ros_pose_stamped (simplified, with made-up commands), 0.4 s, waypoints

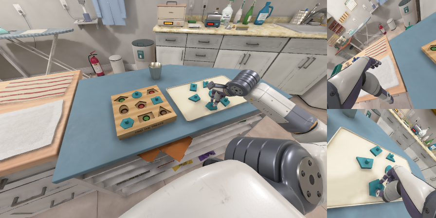R 339 -505 978, 0 0 -100, 81 -58 0, 9, tips 15 30 124, 15 65 125, 7 44 75, -10 40 66, -22 39 59. L 524 218 1253, 0 0 -100, -100 0 0, 96, tips 15 12 123, 21 -106 124, 4 -106 125, -13 -107 122, -28 -104 102. Base. Camera 117 -43 1392, 58 -37 -73, -53 -84 0
right_pose: {position: {x: 0.3389, y: -0.5054, z: 0.9779}, orientation: {x: 0.889, y: 0.458, z: -0.001, w: 0.001}}
right_gripper: {position: 0.0092}
right_thumb: {thumb_x: 0.0153, thumb_y: 0.0299, thumb_z: 0.1244}
right_index: {index_x: 0.0154, index_y: 0.0645, index_z: 0.1253}
right_middle: {middle_x: 0.0065, middle_y: 0.0437, middle_z: 0.0745}
right_ring: {ring_x: -0.0097, ring_y: 0.0402, ring_z: 0.0658}
right_little: {little_x: -0.0215, little_y: 0.0392, little_z: 0.0594}
left_pose: {position: {x: 0.5235, y: 0.2184, z: 1.2532}, orientation: {x: 0.707, y: -0.707, z: 0.000, w: 0.000}}
left_gripper: {position: 0.0960}
left_thumb: {thumb_x: 0.0150, thumb_y: 0.0120, thumb_z: 0.1231}
left_index: {index_x: 0.0211, index_y: -0.1056, index_z: 0.1242}
left_middle: {middle_x: 0.0040, middle_y: -0.1062, middle_z: 0.1253}
left_ring: {ring_x: -0.0126, ring_y: -0.1069, ring_z: 0.1215}
left_little: {little_x: -0.0282, little_y: -0.1044, little_z: 0.1022}
base: {forward: 0.0000, left: 0.0000, turn_left: 0.000}

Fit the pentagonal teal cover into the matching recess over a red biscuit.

right_pose: {position: {x: 0.3389, y: -0.5054, z: 0.9739}, orientation: {x: 0.889, y: 0.458, z: 0.000, w: 0.001}}
right_gripper: {position: 0.0039}
right_thumb: {thumb_x: 0.0144, thumb_y: 0.0318, thumb_z: 0.1245}
right_index: {index_x: 0.0154, index_y: 0.0610, index_z: 0.1255}
right_middle: {middle_x: 0.0065, middle_y: 0.0439, middle_z: 0.0746}
right_ring: {ring_x: -0.0098, ring_y: 0.0401, ring_z: 0.0655}
right_little: {little_x: -0.0213, little_y: 0.0393, little_z: 0.0594}
left_pose: {position: {x: 0.5240, y: 0.2180, z: 1.2532}, orientation: {x: 0.707, y: -0.707, z: 0.000, w: 0.001}}
base: {forward: 0.0000, left: 0.0004, turn_left: 0.000}
